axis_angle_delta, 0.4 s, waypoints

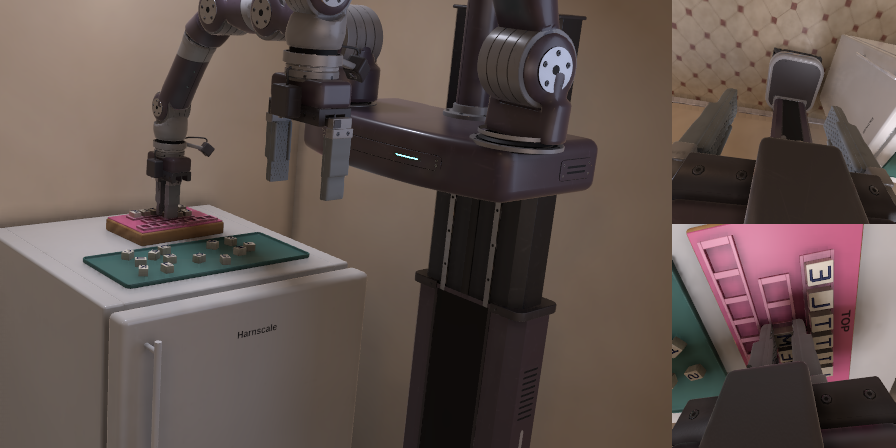R 83 -686 50, 0 -1 -100, 7 -100 1, 20. L 391 135 321, 0 0 -100, 0 -100 0, 94. Base. Camera 1075 960 554, -65 -72 -26, -76 65 8

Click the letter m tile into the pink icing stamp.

right position: -0.1 0.1 -1.0; rotation: 0.17 0.86 0.48 0.1; gripper: 0.0
left position: 0.0 0.0 0.0
